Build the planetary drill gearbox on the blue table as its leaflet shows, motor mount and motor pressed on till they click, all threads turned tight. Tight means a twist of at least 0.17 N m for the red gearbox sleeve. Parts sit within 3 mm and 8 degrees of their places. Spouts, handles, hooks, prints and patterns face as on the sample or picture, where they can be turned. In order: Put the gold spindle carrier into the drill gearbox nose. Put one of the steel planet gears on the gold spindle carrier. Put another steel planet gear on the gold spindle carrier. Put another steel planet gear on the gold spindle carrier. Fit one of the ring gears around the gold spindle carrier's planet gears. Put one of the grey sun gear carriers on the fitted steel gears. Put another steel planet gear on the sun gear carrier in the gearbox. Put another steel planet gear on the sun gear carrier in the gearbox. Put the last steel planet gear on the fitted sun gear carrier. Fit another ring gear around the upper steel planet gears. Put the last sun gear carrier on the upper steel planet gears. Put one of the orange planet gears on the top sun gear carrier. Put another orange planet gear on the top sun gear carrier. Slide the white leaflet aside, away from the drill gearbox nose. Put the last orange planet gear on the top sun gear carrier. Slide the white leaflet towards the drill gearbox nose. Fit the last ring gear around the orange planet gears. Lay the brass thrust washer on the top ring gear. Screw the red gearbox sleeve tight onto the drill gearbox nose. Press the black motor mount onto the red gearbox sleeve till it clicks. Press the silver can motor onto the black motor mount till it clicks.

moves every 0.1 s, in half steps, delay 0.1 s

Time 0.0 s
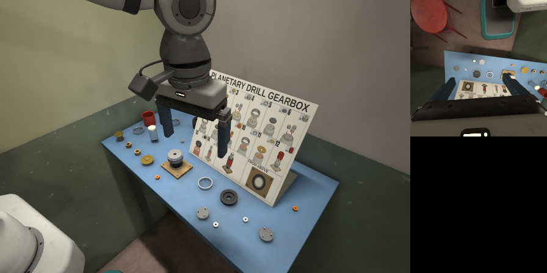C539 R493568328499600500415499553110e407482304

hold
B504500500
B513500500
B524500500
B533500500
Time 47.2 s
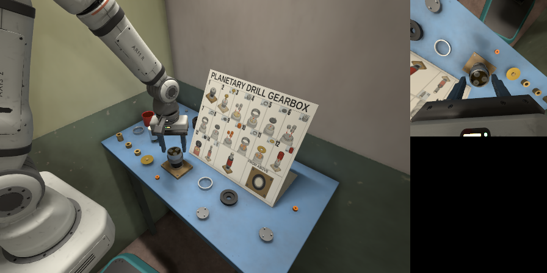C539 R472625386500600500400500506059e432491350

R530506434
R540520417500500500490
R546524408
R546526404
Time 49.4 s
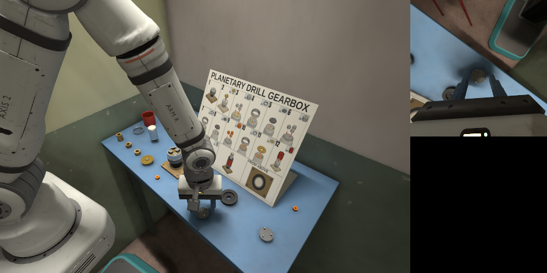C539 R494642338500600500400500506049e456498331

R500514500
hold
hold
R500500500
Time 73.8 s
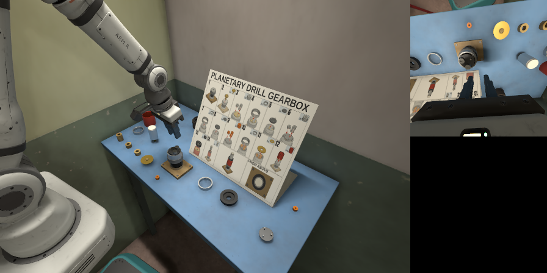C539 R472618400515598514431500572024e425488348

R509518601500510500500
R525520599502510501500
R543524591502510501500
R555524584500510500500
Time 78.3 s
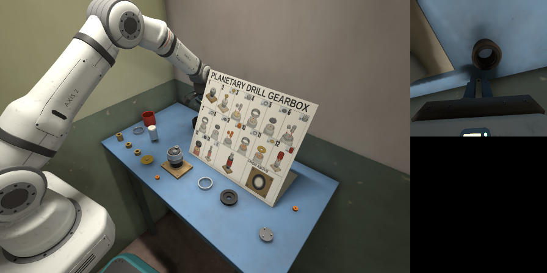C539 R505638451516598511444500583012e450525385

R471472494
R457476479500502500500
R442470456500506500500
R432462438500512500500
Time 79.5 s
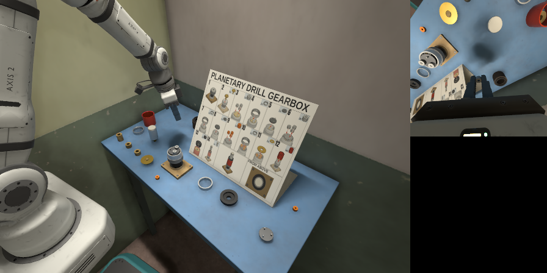C539 R472615418520598504480500598012e425492359

R486482396500534500500
R492488400497534501500
R497504419497532501500
R498518441499532502500
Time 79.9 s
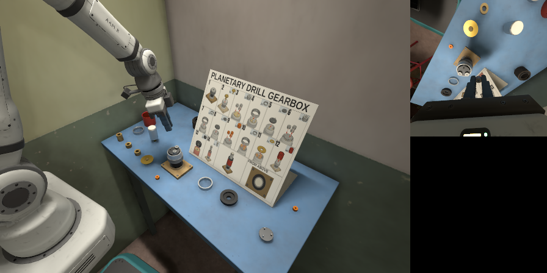C539 R468611396520598500504499600012e418485345

R499526467500526500500
R499528486500518500500
R499522497498510499500
R500514500
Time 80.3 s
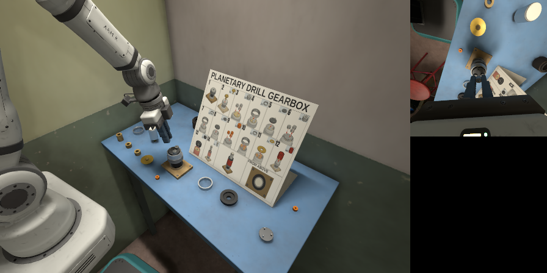C539 R467616388519598496523500597012e420486344

R500510500500500500500
R500508500
hold
hold
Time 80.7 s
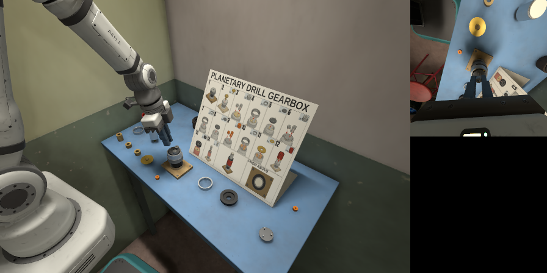C539 R467618388519598495525500597012e421487347

hold
hold
hold
R501508498
R504514498
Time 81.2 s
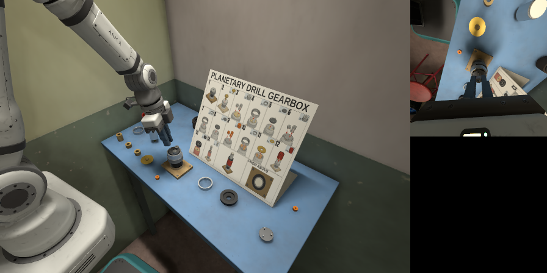C539 R468618388519598495525500597012e421487347

R503518499
R500516500
R498514499
R500514500
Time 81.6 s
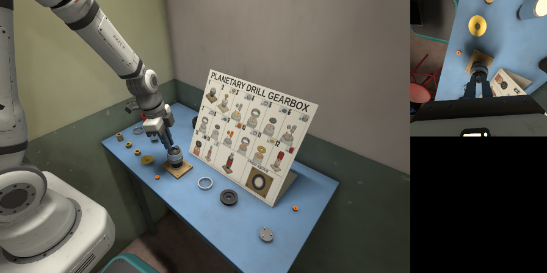C539 R468622388519598495525500597012e423488349

R502512501
R500510500
R500506500
R500506500
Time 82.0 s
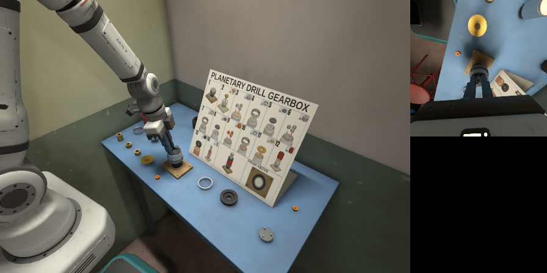C539 R468625388519598495525500597012e425489351

hold
hold
hold
R500498500500500500512
hold
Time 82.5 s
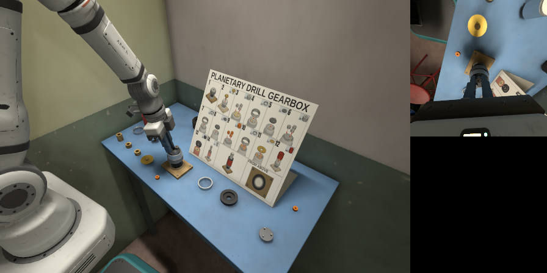C539 R468625388519598495525500597012e425489352

R500500500
hold
R500494500
R500480500
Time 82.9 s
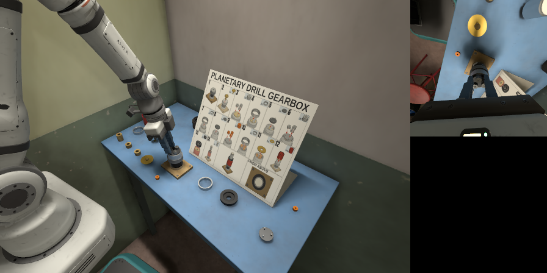C539 R468625388519598495525500597024e425489352

R506472494502498501500
R517476487502494504500
R537490473501488505535
R558508458499484509500
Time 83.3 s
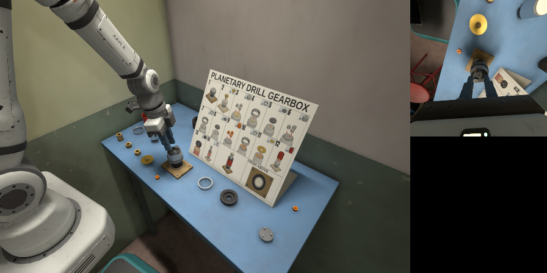C539 R469621387518598496523500597024e424487347

R573522448501482510500
R582528442501482510500
R580534441501482510500
R576544443499480509500
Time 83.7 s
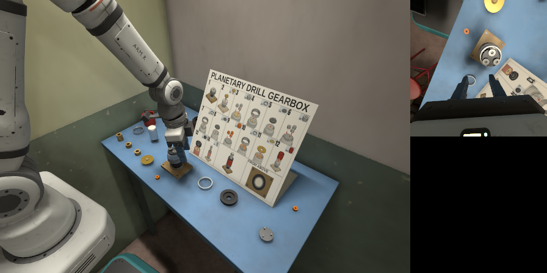C539 R484624376511599499511500599052e434490345

R560552454499480509500
R535558472498480511500
R515552486499484509500
R505538496499488506500
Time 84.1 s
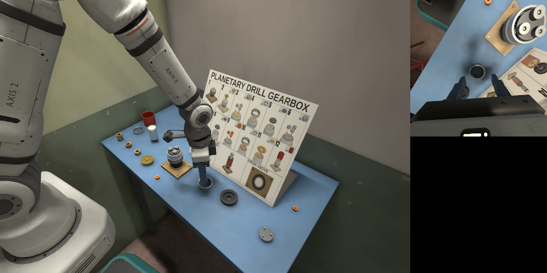C539 R496635367503600500496500600059e449497344

R501520498498492503500
hold
R500500500500498500500
hold
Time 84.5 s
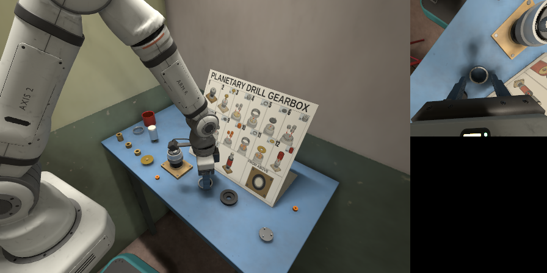C539 R497640366500600500490500600059e455501346

hold
hold
R499506502
R499514502
R498522499
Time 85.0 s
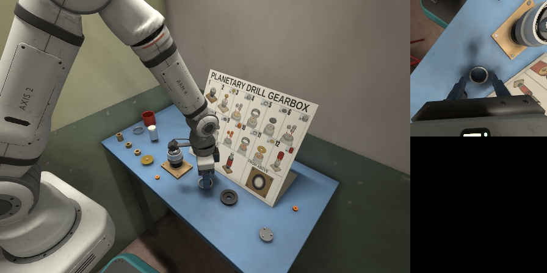C539 R497640366500600500490500599059e455501346

R498524499
R498520499
R499514502
R500508500
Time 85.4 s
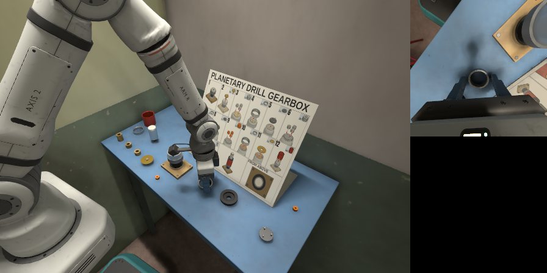C539 R496645366500600500490500599059e458504348

hold
hold
R500498500500500500486
hold
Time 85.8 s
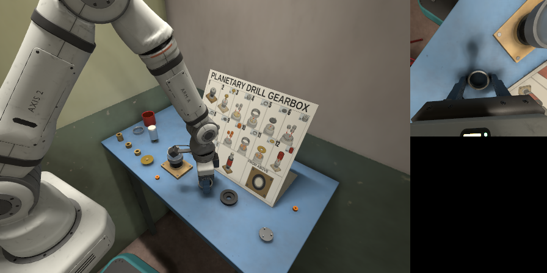C539 R496646366500600500490500599059e458505348

hold
hold
R500498500
R500488500
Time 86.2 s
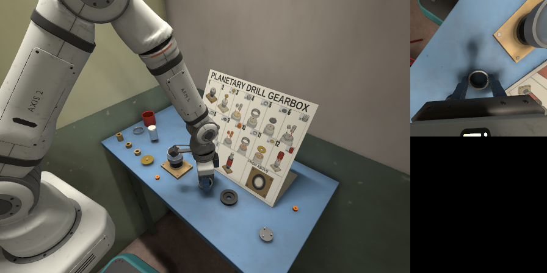C539 R496646366500600500490500599048e458504348

R499472502500500500495
R493446503
R488424509
R471414522
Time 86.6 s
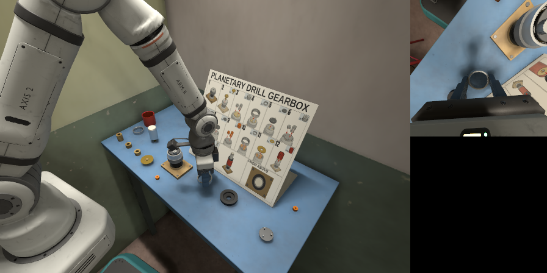C539 R496638367500600500490500599048e454501346

R455418536
R439430547
R431444557
R428456557
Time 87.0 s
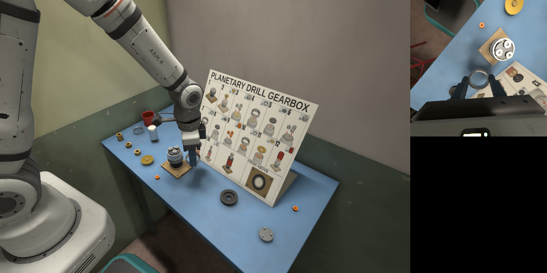C539 R486622375500600500490500599048e438491343

R433466553
R447478543
R462490533
R477506519
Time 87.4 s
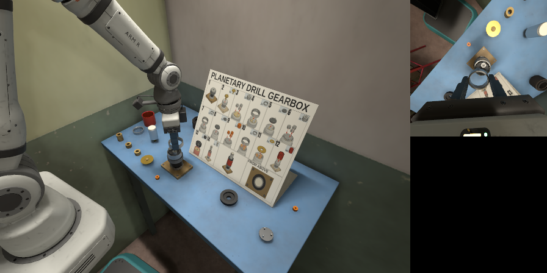C539 R473616386500600499490501599048e427487344

R490516508
R497518501
R500514500
R500510500
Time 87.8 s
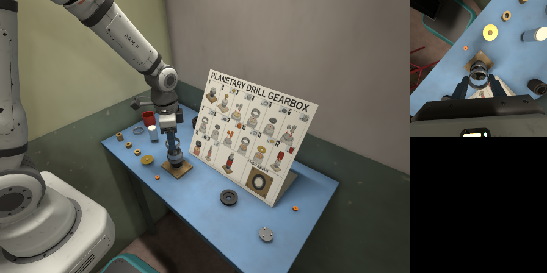C539 R471619387500600500490500599048e427488346

R500508500
hold
hold
hold
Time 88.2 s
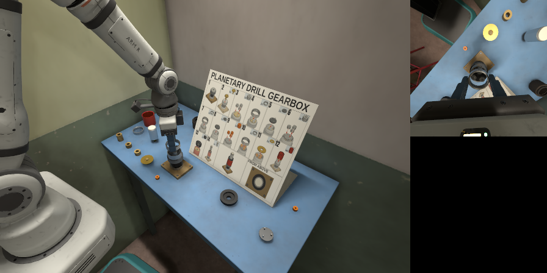C539 R471620387500600500490500599048e428489347

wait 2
R500506500
R501512498
R501516498
R501518498
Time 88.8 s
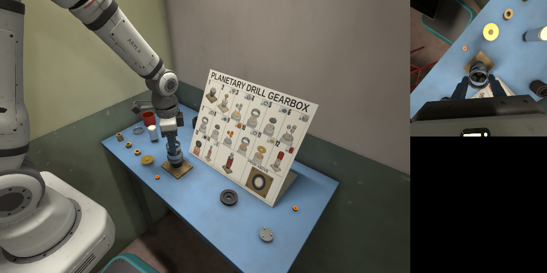C539 R471622387500600500490500599048e429489348

R500516500
R500514500
R500510500
R500508500
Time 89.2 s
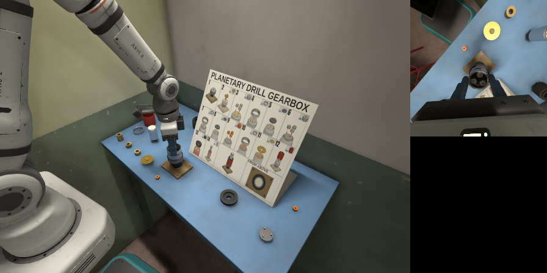C539 R471625387500600500490500599048e431490350

hold
hold
R500500500500500500511
hold
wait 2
